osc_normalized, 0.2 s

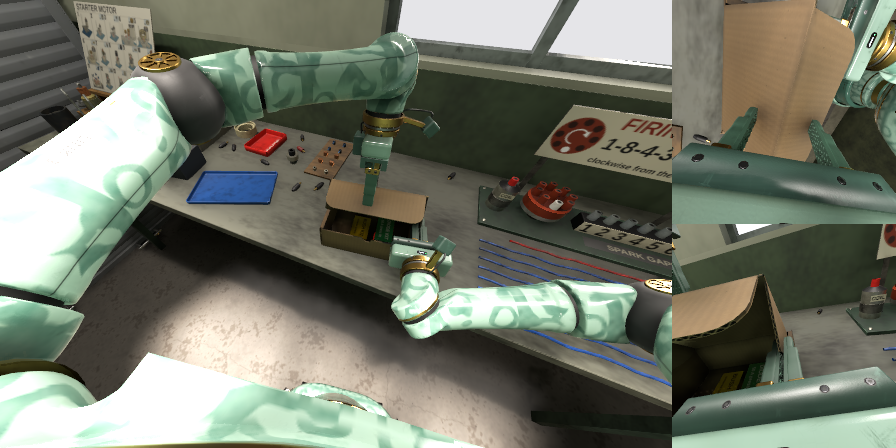R 511 -99 105, 99 -2 -11, -2 -100 3, 2. L 516 20 182, -19 0 -98, -98 4 19, 70. Base. Camera 155 16 510, 61 13 -78, 22 -98 0

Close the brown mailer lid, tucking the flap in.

[0.000, 0.000, 0.000, 0.000, 0.000, 0.000, 0.93, 0.007, 0.000, -0.044, -0.009, -0.161, 0.005, -0.23, 0.000, 0.000, 0.000]
